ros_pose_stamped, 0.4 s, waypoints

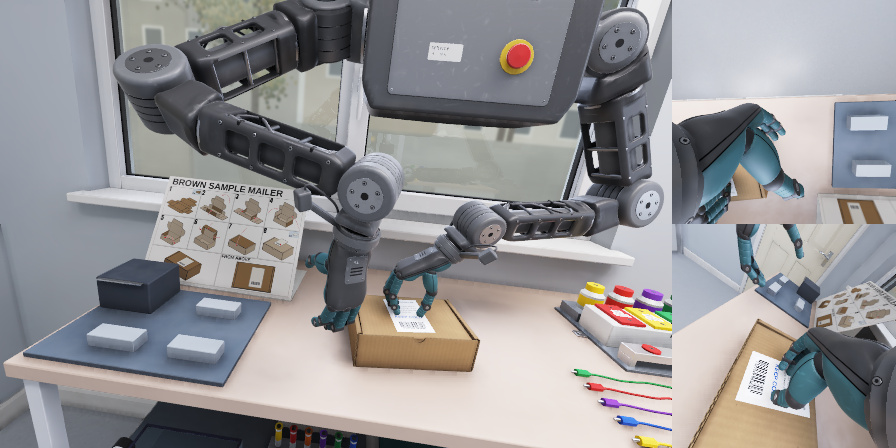R -42 21 906, 0 0 -100, 3 100 0, 32, tips 15 22 124, 21 70 125, 4 69 125, -12 70 121. L -160 203 984, 68 46 -56, 47 31 83, 80, tips 15 1 124, 21 -94 125, 4 -94 126, -12 -95 122. Base. Camera -611 145 1230, 96 7 -27, 10 -99 9
right_pose: {position: {x: -0.0422, y: 0.0210, z: 0.9065}, orientation: {x: -0.013, y: -1.000, z: -0.002, w: 0.001}}
right_gripper: {position: 0.0322}
right_thumb: {thumb_x: 0.0147, thumb_y: 0.0221, thumb_z: 0.1244}
right_index: {index_x: 0.0209, index_y: 0.0697, index_z: 0.1253}
right_middle: {middle_x: 0.0042, middle_y: 0.0691, middle_z: 0.1248}
right_ring: {ring_x: -0.0121, ring_y: 0.0703, ring_z: 0.1212}
left_pose: {position: {x: -0.1600, y: 0.2032, z: 0.9838}, orientation: {x: 0.416, y: 0.780, z: 0.414, w: 0.217}}
left_gripper: {position: 0.0800}
left_thumb: {thumb_x: 0.0150, thumb_y: 0.0010, thumb_z: 0.1242}
left_index: {index_x: 0.0212, index_y: -0.0944, index_z: 0.1255}
left_middle: {middle_x: 0.0041, middle_y: -0.0937, middle_z: 0.1256}
left_ring: {ring_x: -0.0125, ring_y: -0.0947, ring_z: 0.1215}
base: {forward: 0.0000, left: 0.0000, turn_left: 0.000}

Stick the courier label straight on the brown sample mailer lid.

right_pose: {position: {x: -0.0633, y: 0.0167, z: 0.9152}, orientation: {x: -0.013, y: -1.000, z: -0.002, w: 0.000}}
right_gripper: {position: 0.0308}
right_thumb: {thumb_x: 0.0158, thumb_y: 0.0239, thumb_z: 0.1244}
right_index: {index_x: 0.0209, index_y: 0.0697, index_z: 0.1256}
right_middle: {middle_x: 0.0041, middle_y: 0.0705, middle_z: 0.1260}
left_pose: {position: {x: -0.1600, y: 0.2032, z: 0.9839}, orientation: {x: 0.417, y: 0.779, z: 0.415, w: 0.217}}
left_thumb: {thumb_x: 0.0150, thumb_y: 0.0009, thumb_z: 0.1243}
left_index: {index_x: 0.0212, index_y: -0.0946, index_z: 0.1254}
left_middle: {middle_x: 0.0041, middle_y: -0.0939, middle_z: 0.1256}
left_ring: {ring_x: -0.0124, ring_y: -0.0950, ring_z: 0.1215}
base: {forward: 0.0001, left: 0.0000, turn_left: 0.000}
